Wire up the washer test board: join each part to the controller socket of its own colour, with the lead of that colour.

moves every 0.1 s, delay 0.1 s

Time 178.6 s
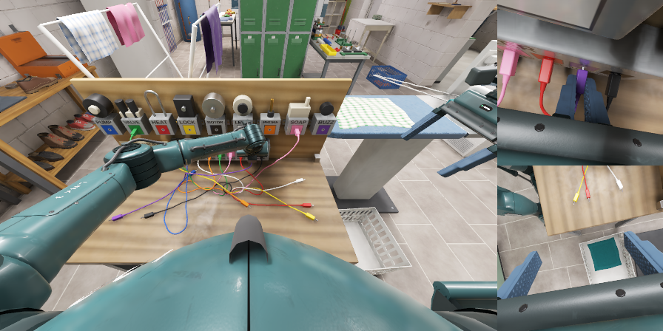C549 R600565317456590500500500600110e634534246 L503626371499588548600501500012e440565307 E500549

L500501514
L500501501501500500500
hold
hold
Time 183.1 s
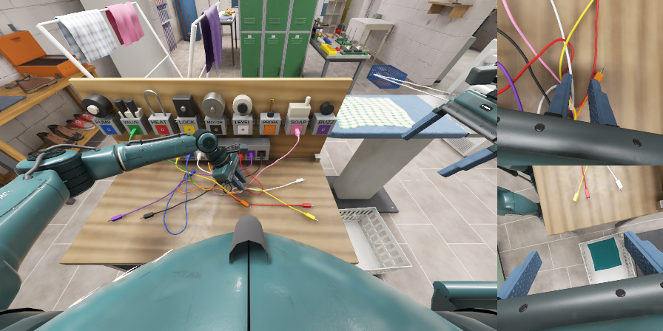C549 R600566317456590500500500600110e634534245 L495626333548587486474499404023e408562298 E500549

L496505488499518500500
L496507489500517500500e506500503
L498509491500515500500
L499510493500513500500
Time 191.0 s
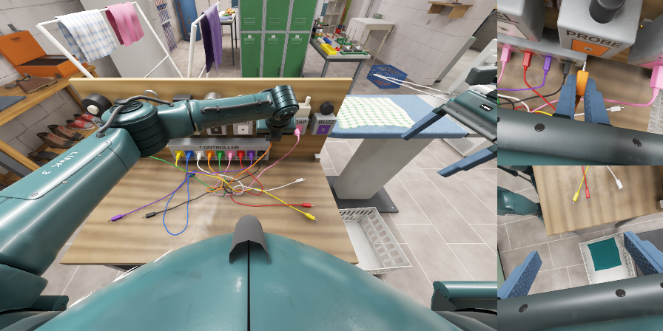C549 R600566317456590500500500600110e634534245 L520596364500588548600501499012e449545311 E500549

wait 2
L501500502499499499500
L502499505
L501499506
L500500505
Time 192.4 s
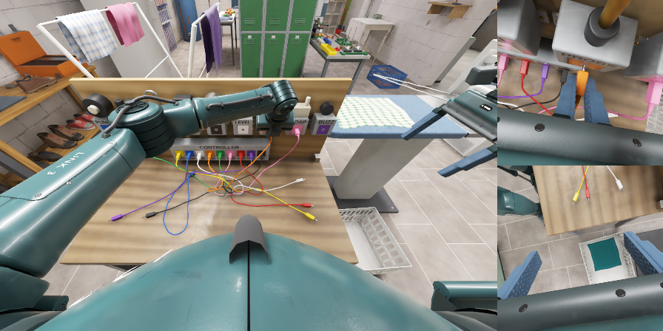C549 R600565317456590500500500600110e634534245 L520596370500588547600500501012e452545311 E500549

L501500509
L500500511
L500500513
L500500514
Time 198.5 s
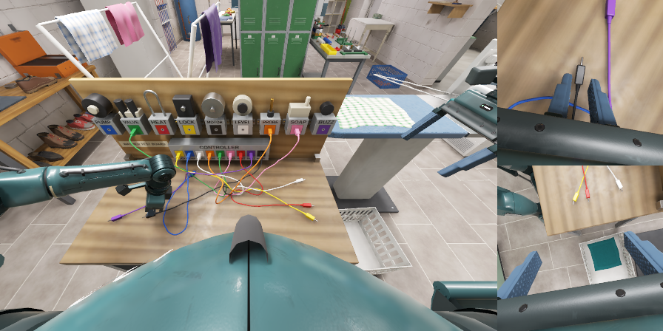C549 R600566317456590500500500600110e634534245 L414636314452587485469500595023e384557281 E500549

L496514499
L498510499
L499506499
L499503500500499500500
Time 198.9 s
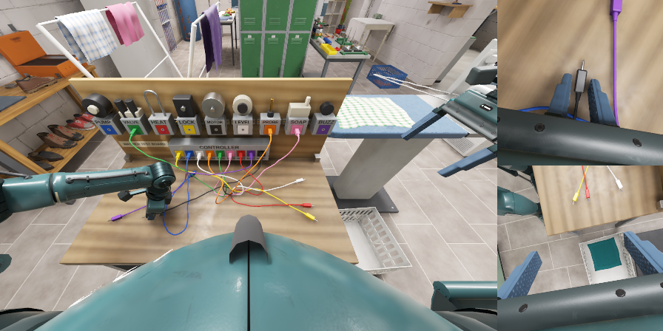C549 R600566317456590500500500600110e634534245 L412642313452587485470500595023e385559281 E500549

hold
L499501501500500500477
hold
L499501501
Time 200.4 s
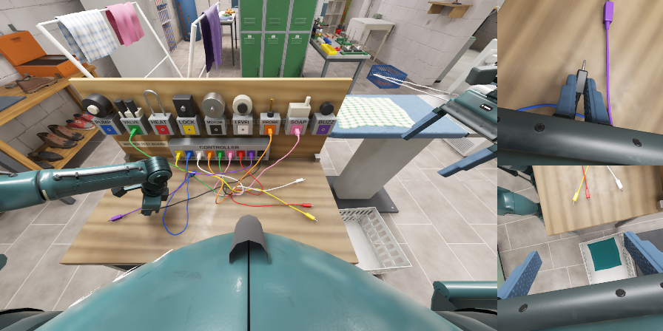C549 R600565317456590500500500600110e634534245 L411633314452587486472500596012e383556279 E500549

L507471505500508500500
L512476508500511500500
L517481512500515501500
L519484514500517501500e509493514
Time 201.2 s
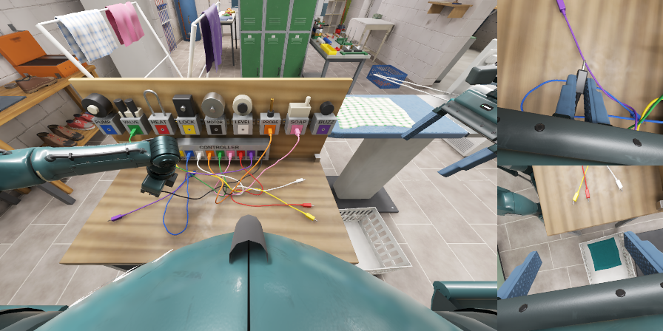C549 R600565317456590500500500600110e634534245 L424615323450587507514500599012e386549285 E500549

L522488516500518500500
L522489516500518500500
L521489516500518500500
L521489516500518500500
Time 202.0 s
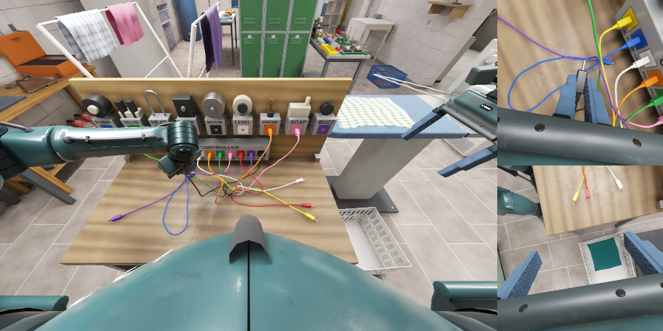C549 R600566317456590500500500600110e634534245 L444606337461587532564500577012e394544295 E500549

L522489517501518500500
L522488517500518500500
L522488516500519500500
L521489515500518500500
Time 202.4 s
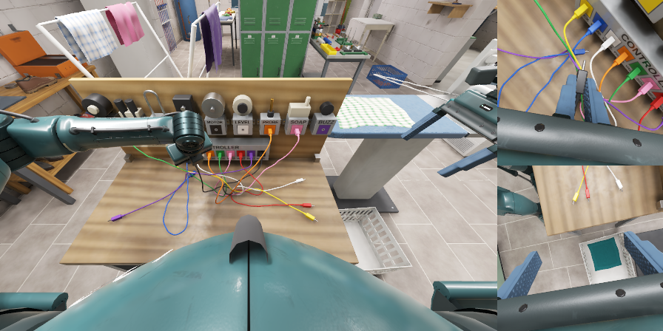C549 R600566317456590500500500600110e634534245 L453601345472587541583500556012e398541297 E500549

L521489516500518500500e506489505
L521488516500518500500e505490504
L521488516500518500500e506494504
L520489516500518499500e504494503
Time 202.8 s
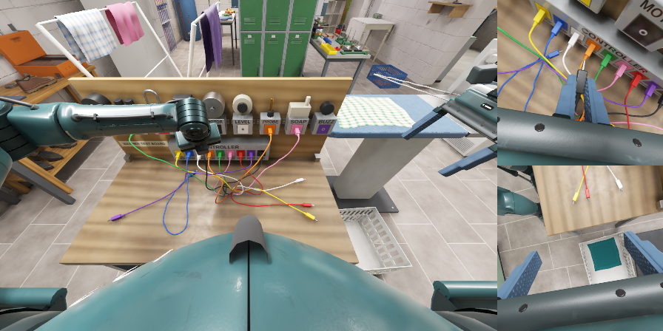C549 R600565317456590500500500600110e634534245 L462595352484587547595500531012e400538299 E500549

L517492518501517499500
L513496519500514500500
L508501518500511500500
L504503517500509500500
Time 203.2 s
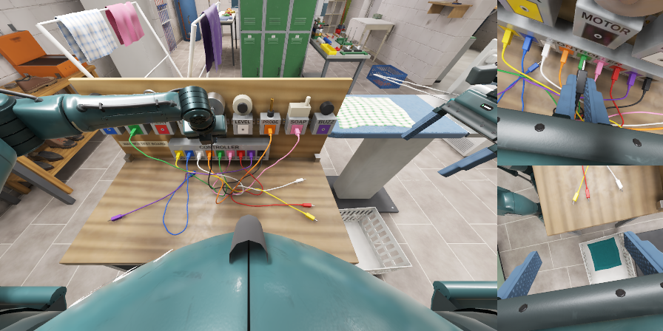C549 R600565317456590500500500600110e634534245 L469593360496587550600500508012e403536301 E500549

L501504513500506500500
L500503508500503500500
L500501504
L500500501
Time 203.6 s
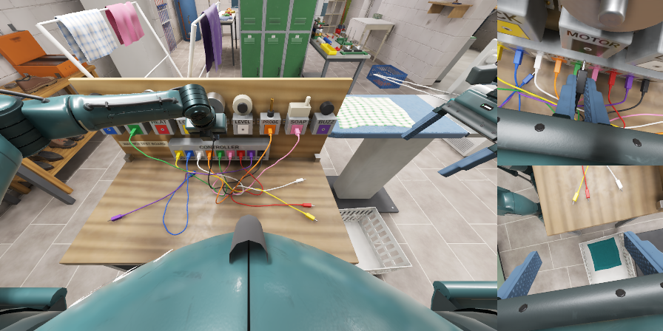C549 R600565317456590500500500600110e634534245 L470594364500587550600500500012e404537301 E500549

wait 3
L500500500
L500500502500501500500
L501500504
L501500506499501500500
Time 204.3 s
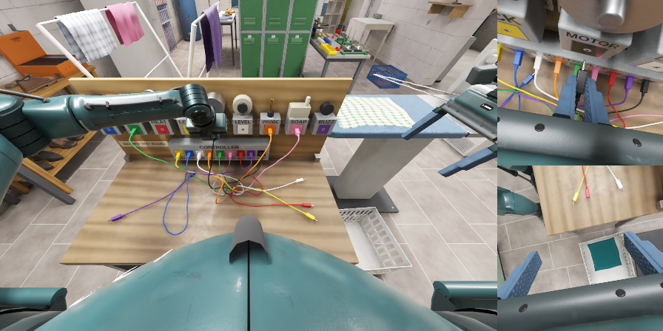C549 R600565317456590500500500600110e634534245 L470594365500587550600500500012e404537302 E500549

L500500506
L500500506
L500500505
L500500505
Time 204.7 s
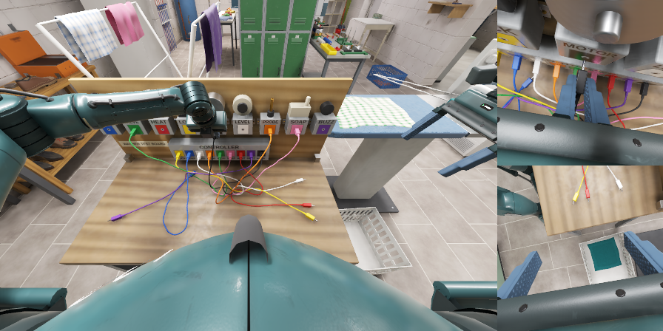C549 R600565317456590500500500600110e634534245 L470594367500587549600500499012e405537302 E500549

L500500506
L500500507
L500500507
L500500509
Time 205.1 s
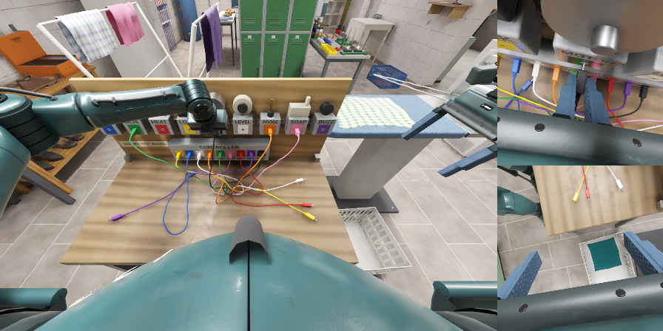C549 R600565317456590500500500600110e634534246 L470594369500587549600500499012e406537303 E500549

L500500509
L500500510
L500500512502500499500
L500500514
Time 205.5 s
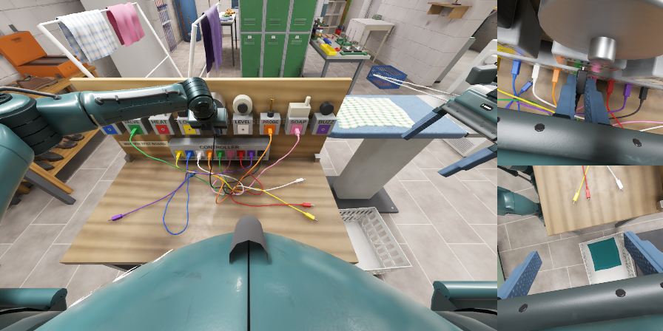C549 R600565317456590500500500600110e634534246 L470594371500588547600501499012e407538304 E500549

L500500514
L500500515
L500500517
L500501503501500500500
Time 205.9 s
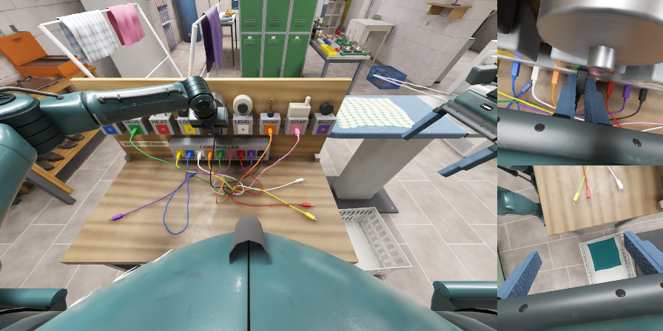C549 R600565317456590500500500600110e634534246 L470594373500588547600500499012e408538305 E500549

hold
L501501503502500500500
hold
hold
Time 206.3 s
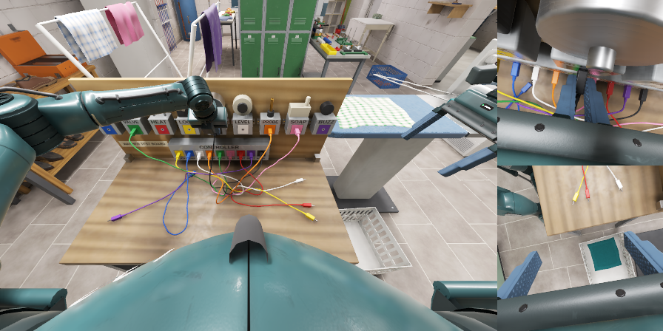C549 R600565317456590500500500600110e634534246 L470594372500588547600501499012e407538304 E500549

hold
L501500501502500499500
L501500499
hold
hold
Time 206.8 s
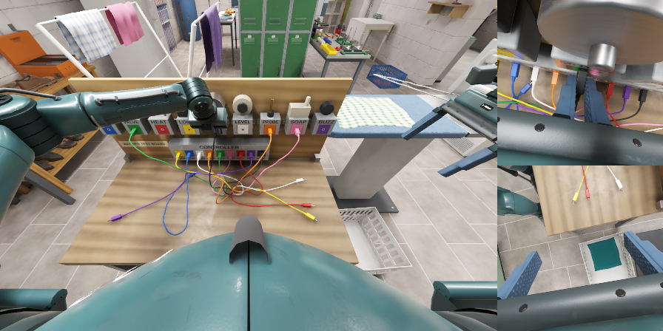C549 R600565317456590500500500600110e634534245 L470594371500587549600500499012e407538303 E500549

L501500499501500500510
L501500499501500500507
L500499500
hold
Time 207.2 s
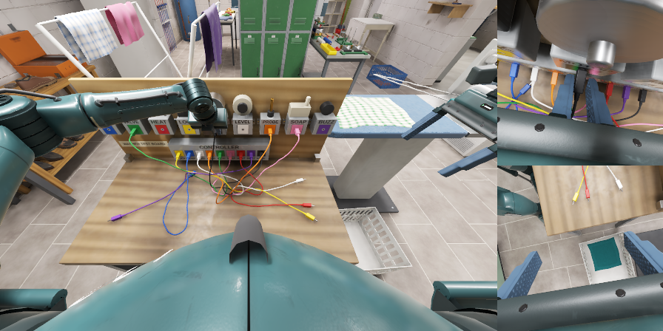C549 R600565317456590500500500600110e634534245 L470594371500587549600500499019e407538303 E500549

L499500500
L500498497
L500495493500501500500
L499490487
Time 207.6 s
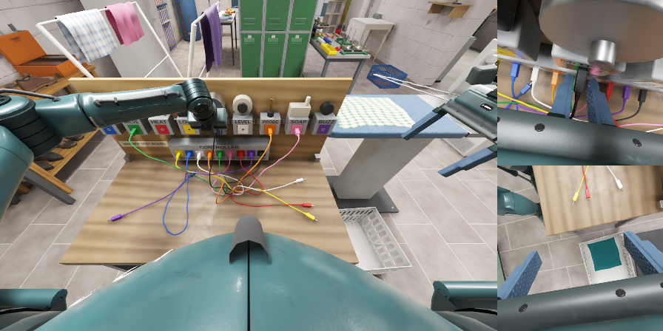C549 R600565317456590500500500600110e634534245 L470594371500587550600500499019e406538303 E500549

L496488481500502500500
L489488476500504500500
L481491472500505500500
L473499471500507500500e467496474
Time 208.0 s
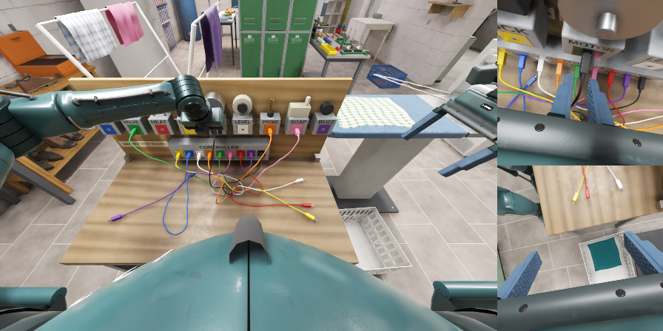C549 R600565317456590500500500600110e634534245 L467589363502587550600500495019e400536299 E500549

L467508470500508500500
L465517470499508500500
L465523470499508500500
L465525471500509500500
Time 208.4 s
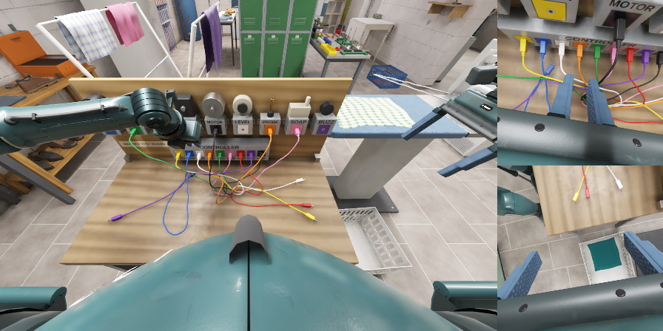C549 R600565317456590500500500600110e634534245 L454592350508587549599500484019e384537286 E500549

L465526472500509500500
L465526472500509500500
L465526472500508500500
L467526472500508500500
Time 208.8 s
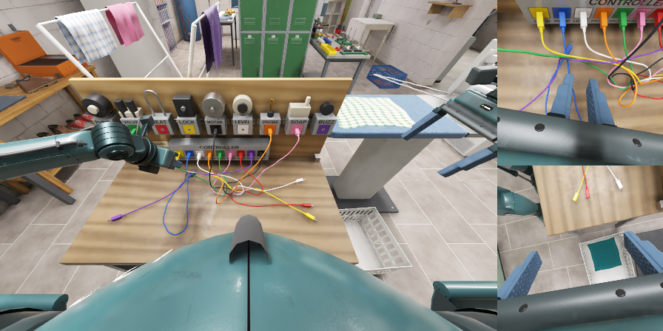C549 R600565317456590500500500600110e634534245 L438603337515587548596500471019e372540266 E500549

L468528473500508501500
L473532478500508500500
L479537484500507500500
L487538491500505500500
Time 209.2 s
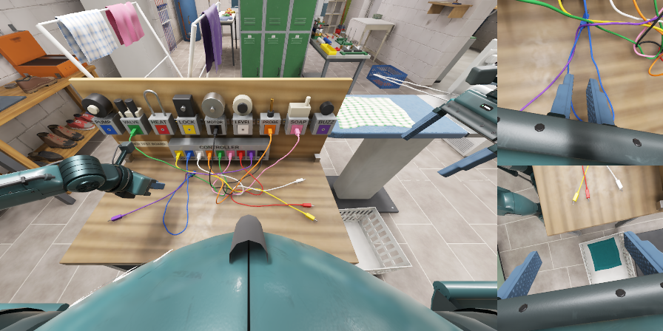C549 R600565317456590500500500600110e634534245 L425616326521587546591500459019e366540249 E500549

L494535496500504500500
L498526499500503500500
L500517500
L501508500
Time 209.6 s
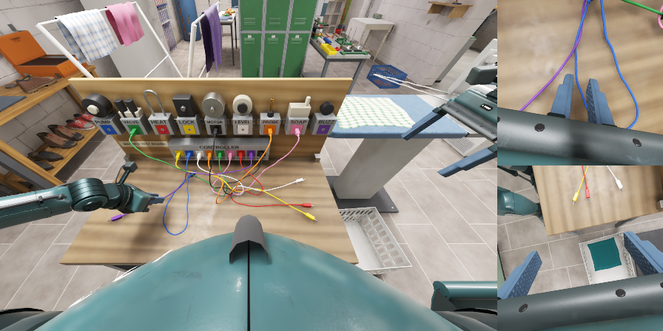C549 R600565317456590500500500600110e634534245 L421630323524586544588500453019e367543249 E500549

L500502500500500500500
hold
hold
L500504502
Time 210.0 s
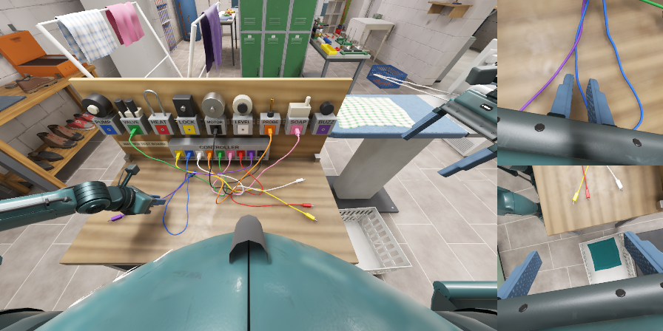C549 R600565317456590500500500600110e634534245 L421632323524586544588500453019e367544250 E500549

L501508505
L502514508e504504515
L502517509
L502516508
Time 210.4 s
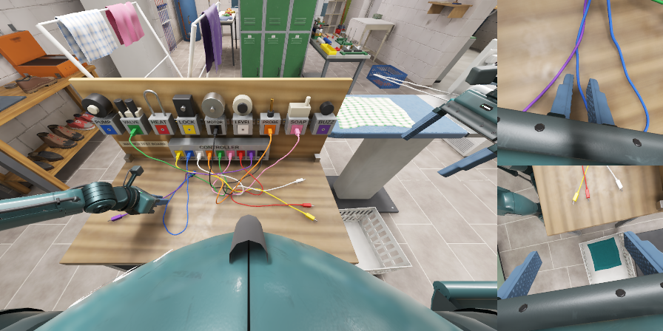C549 R600565317456590500500500600110e634534245 L422637326524586544588500453019e368545254 E500549

L502514505
L502510503
L501506502
L500503500
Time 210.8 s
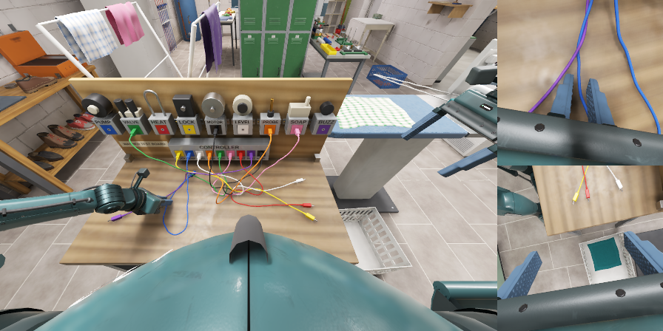C549 R600565317456590500500500600110e634534245 L423642328524586544588500453019e370548258 E500549

hold
L499501500500500500481
hold
L500501499
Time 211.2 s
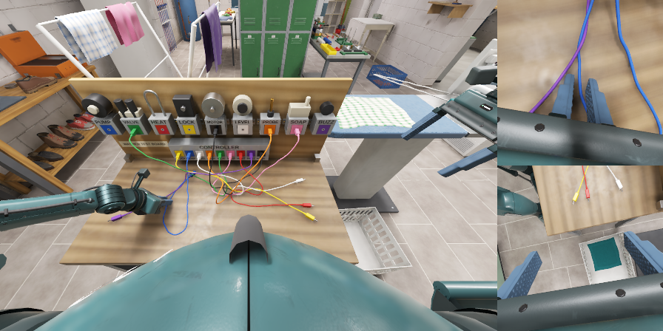C549 R600565317456590500500500600110e634534245 L422643328524586545588500453013e370548259 E500549

hold
L502501499
hold
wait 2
L501500497
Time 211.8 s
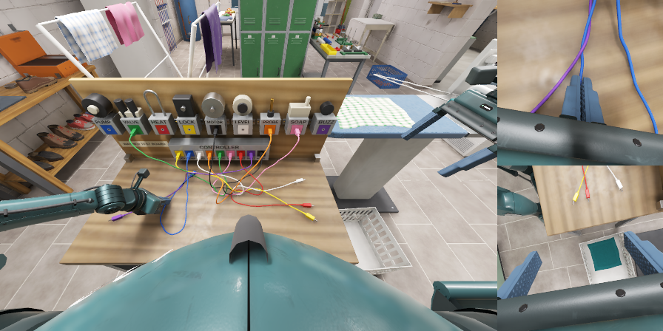C549 R600565317456590500500500600110e634534245 L422643328524586545588500453003e370548259 E500549

L500499495
L497497491
L496496487
L495496482500501500500
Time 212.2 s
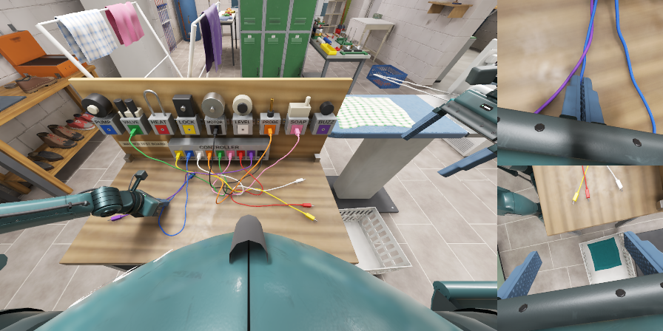C549 R600565317456590500500500600110e634534245 L422642325524586544588500453003e369548257 E500549

L494496478
L492498474500502500500
L491499472500503500500
L491499471500503500500
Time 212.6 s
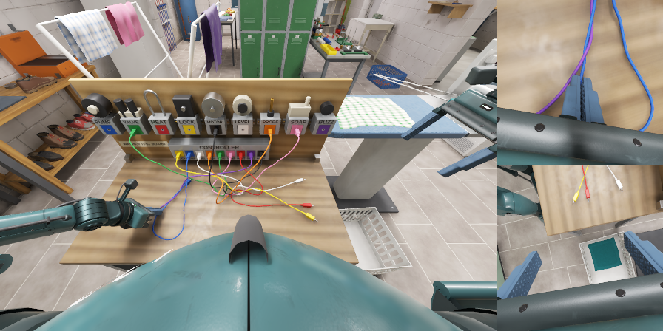C549 R600565317456590500500500600110e634534245 L418640314525586544587500450003e367545248 E500549

L492500471500503500500
L491500472
L491499472499502500500
L492499472499503500500
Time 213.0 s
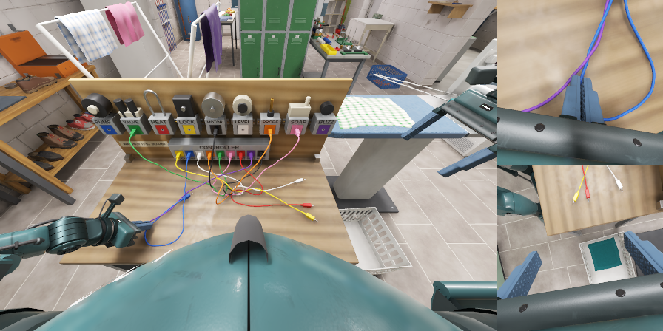C549 R600565317456590500500500600110e634534245 L414640302526586543585500447003e365540238 E500549

L491500472500503500500
L492500473500503500500
L493501475500503500500
L494503481500502500500
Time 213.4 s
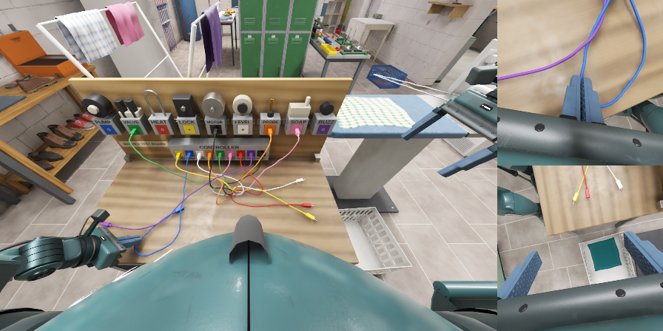C549 R600565317456590500500500600110e634534245 L411640290528586541582500443003e365535229 E500549

L496505486500502500500
L498505492
L499504497
hold
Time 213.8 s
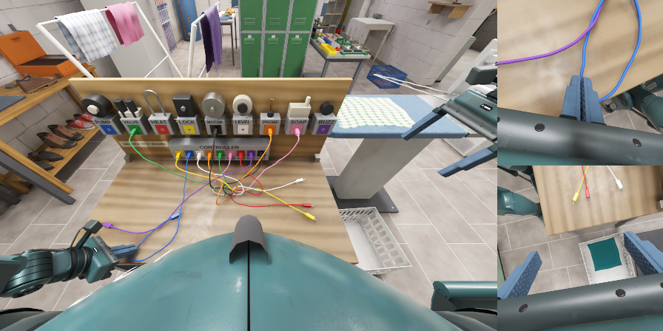C549 R600565317456590500500500600110e634534245 L409641284530586541581500442003e365533226 E500549

hold
L500501500
hold
hold
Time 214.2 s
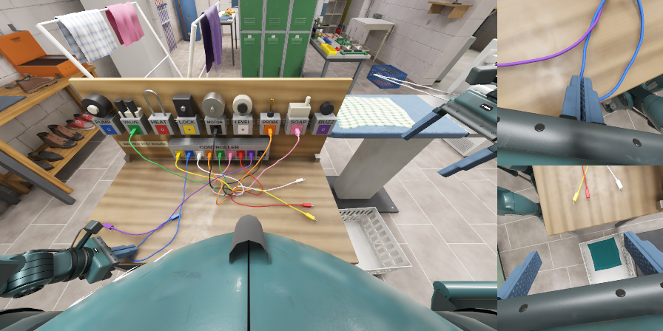C549 R600565317456590500500500600110e634534245 L409642284529586541581500442003e365534226 E500549

L500500500500501500520
hold
hold
hold
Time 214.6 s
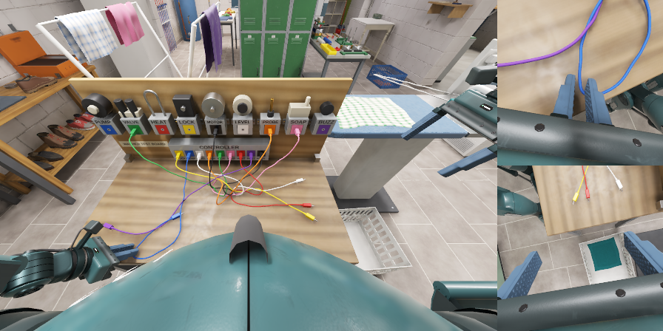C549 R600565317456590500500500600110e634534245 L409642284530586540581500441020e365534227 E500549

L500499500
L499497499
L498495497
L496490495
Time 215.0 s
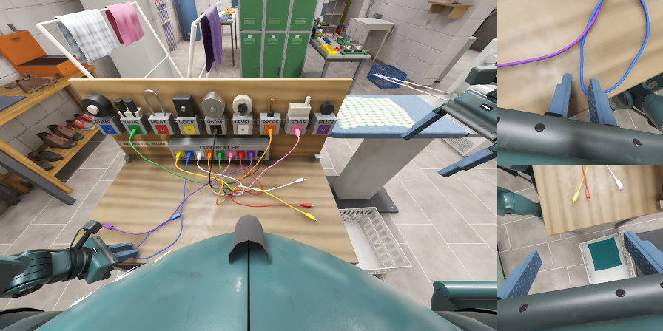C549 R600565317456590500500500600110e634534245 L409641284530586540581500441023e365533226 E500549

L494485492
L494481490e504479486
L493479490e505474489
L494479491e506472496
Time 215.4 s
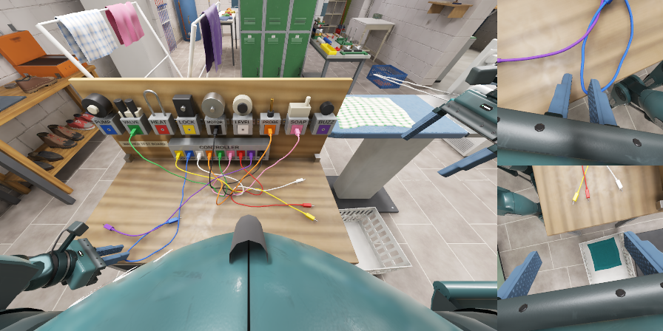C549 R600565317456590500500500600110e634534245 L406634281530586541581500441023e366526222 E500549

L495483492e506475502
L496488495e504481502
L497493497e503489502
L498497498e501494501
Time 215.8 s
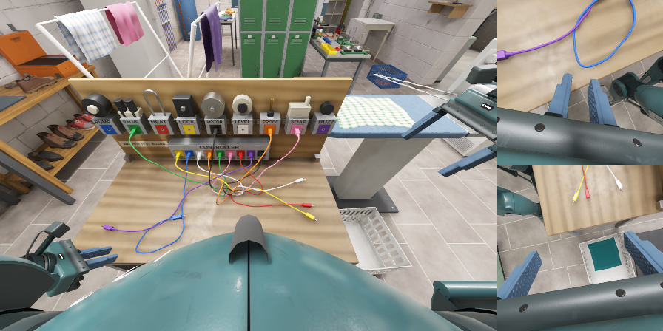C549 R600565317456590500500500600110e634534245 L404627278530586541581500441023e369515221 E500549

L500499500500500501500e500498500
hold
L500500500
hold
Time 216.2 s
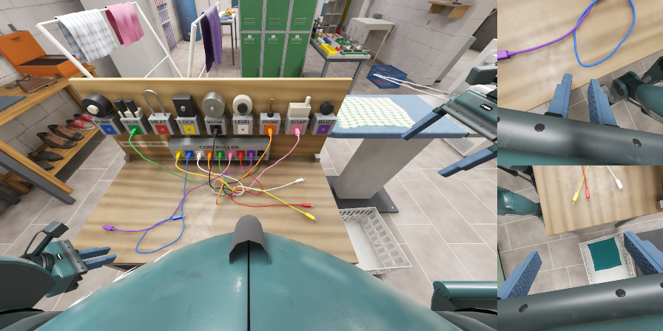C549 R600565317456590500500500600110e634534245 L404627277529587540581500441023e369514222 E500549

hold
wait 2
L499501499
hold
L500500500
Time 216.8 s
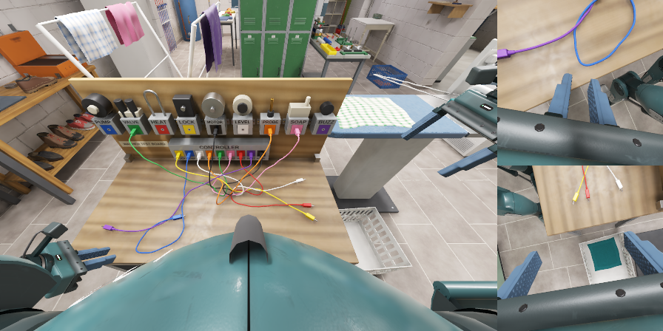C549 R600565317456590500500500600110e634534245 L404627277529587540581500441023e369514221 E500549

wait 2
L500497501500501500500
L502494502500502500500
L507492507500506500500
L512492513500509500500
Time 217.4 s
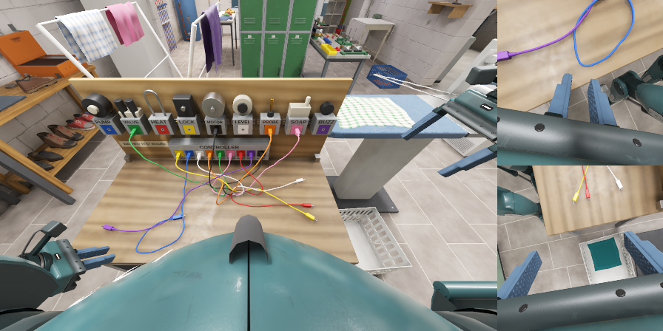C549 R600565317456590500500500600110e634534245 L404626277530587540580501440023e369512223 E500549

L517496518500511500500
L520499523500513500500
L521501525500513500500
L523502525500513500500
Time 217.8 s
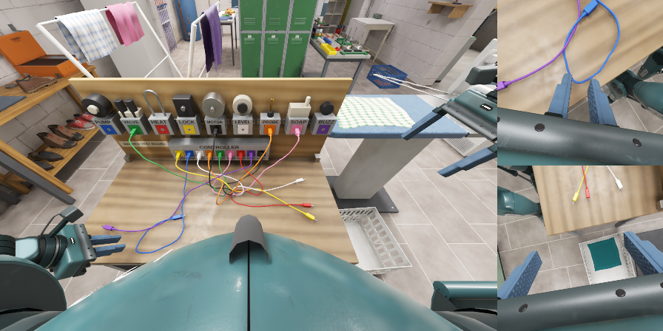C549 R600565317456590500500500600110e634534245 L411623285536587535569501428023e370509239 E500549

L523503526500513500500
L525503528500515500500
L528504531500516500500
L529506531500516499500
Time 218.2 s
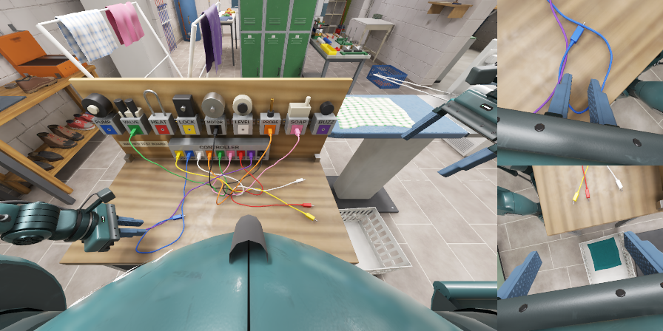C549 R600565317456590500500500600110e634534245 L420625297542587527553501415023e375508261 E500549

L526508528500516499500
L520510521500514500500
L514511514500511500500
L507510508501508500500
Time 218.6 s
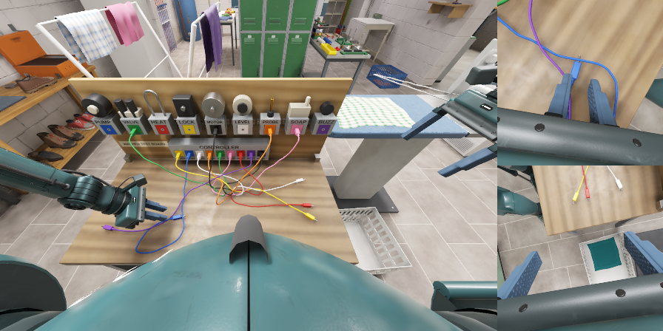C549 R600565317456590500500500600110e634534245 L431628309547587516532500405023e390508284 E500549

L502509503501505500500
hold
hold
hold
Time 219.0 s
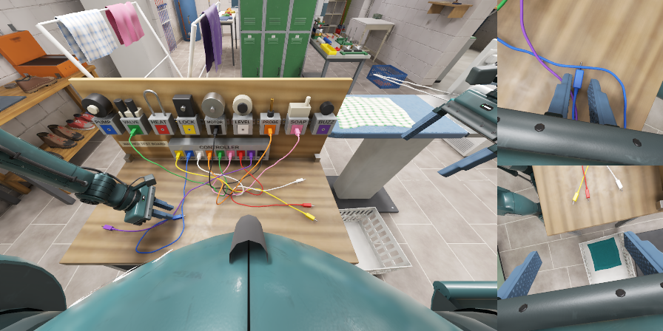C549 R600565317456590500500500600110e634534245 L433632311548587512524500403023e393511289 E500549

hold
L500504500500500500496
L500509500
L501513500
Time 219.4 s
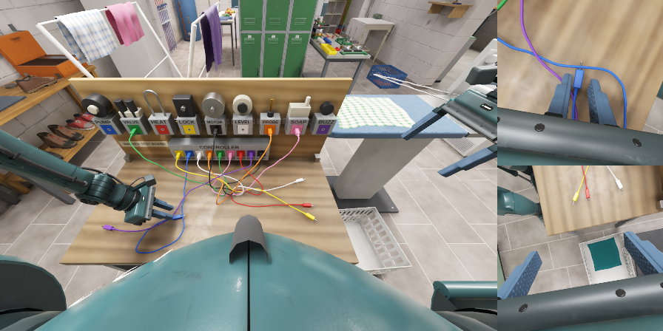C549 R600565317456590500500500600110e634534245 L433633311548587512524500403020e393512289 E500549

L501512501e505510508
Le508503508
L500501501
hold
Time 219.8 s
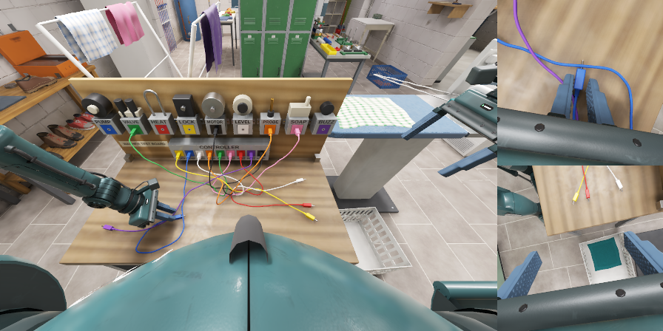C549 R600565317456590500500500600110e634534245 L434637311548587512524500403019e394516291 E500549

hold
hold
R500503500e500503500 Le502499500
R500508500e500508500 Le503499499
